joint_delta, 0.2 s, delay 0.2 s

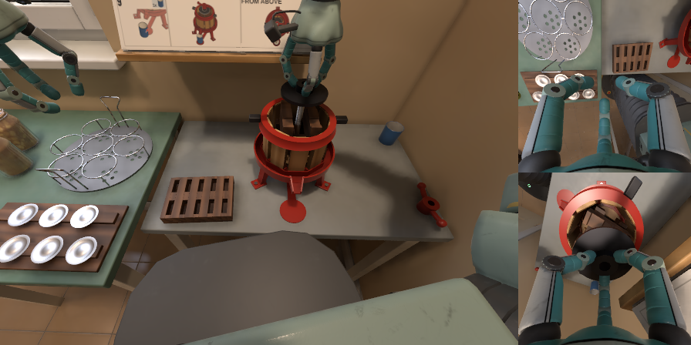R joints 128 34 -110 92 -97 110 -150, 501 -194 292, 4 -1 -100, 98 -21 4, 32, tips 0 -23 145, 20 12 145, -22 13 146. L joints 130 46 -106 91 -97 116 -65, 485 257 328, 6 -15 -99, 31 -94 16, 37, tips 0 27 146, 22 -13 146, -23 -13 146. Torso joints 253. Base. Head -11 51. Camera 101 -14 523, 61 -12 -78, -19 -98 0

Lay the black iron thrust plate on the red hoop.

R477506503530490475535485t500528484i466482473m537478471 L500500500501500500500500t500500501i500500500m500500500 B500500500
